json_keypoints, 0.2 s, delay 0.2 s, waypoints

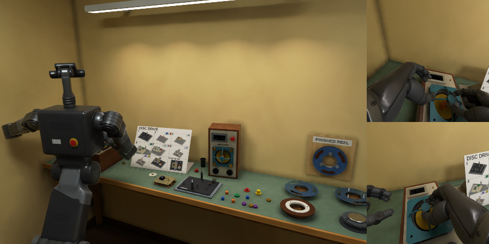R 458 108 197, 42 49 -77, 76 -65 1, 12, tips 15 28 124, 15 66 125, 7 45 63, -10 43 56, -22 42 51. L 487 201 240, 13 -76 -64, -98 -17 1, 36, tips 15 -21 124, 24 -72 125, 6 -72 125, -10 -40 66, -21 -39 59. Base. Camera -1314 -908 836, 94 21 -26, 21 -98 -2
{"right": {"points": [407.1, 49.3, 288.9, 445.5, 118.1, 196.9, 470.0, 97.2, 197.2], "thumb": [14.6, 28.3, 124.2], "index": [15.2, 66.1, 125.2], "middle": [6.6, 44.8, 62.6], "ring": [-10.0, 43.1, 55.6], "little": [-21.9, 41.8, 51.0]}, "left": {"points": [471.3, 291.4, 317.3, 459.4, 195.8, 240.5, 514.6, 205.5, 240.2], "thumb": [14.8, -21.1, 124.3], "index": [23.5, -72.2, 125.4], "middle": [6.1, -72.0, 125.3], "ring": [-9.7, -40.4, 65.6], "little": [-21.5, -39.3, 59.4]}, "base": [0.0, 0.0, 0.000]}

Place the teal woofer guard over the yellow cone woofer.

{"right": {"points": [405.2, 50.0, 269.9, 449.0, 114.7, 178.3, 464.2, 101.8, 178.6], "thumb": [15.4, 39.3, 121.3], "index": [16.3, 55.4, 122.1], "ring": [-10.1, 43.4, 55.4], "little": [-21.3, 41.1, 51.0]}, "left": {"points": [470.8, 291.7, 317.7, 458.9, 196.0, 240.9, 514.2, 205.8, 240.7], "thumb": [15.0, -21.6, 124.3], "index": [23.5, -71.4, 125.4], "middle": [6.0, -71.3, 125.2], "ring": [-9.8, -40.6, 64.8], "little": [-21.3, -39.4, 59.5]}, "base": [0.0, 0.5, 0.000]}
